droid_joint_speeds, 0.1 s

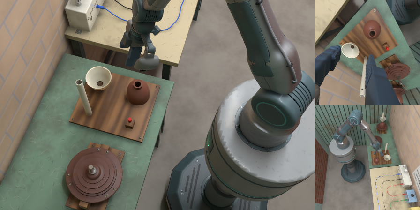R joints 26 34 121 38 23 -92, 494 -156 1001, 21 17 -96, -52 85 4, 61. Torso joints 323. Camera 270 490 2063, 8 -43 -90, -97 -24 3

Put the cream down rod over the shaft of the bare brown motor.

[-0.31, 0.22, -0.18, 0.65, -0.01, -0.82, 0.35, 0.000]
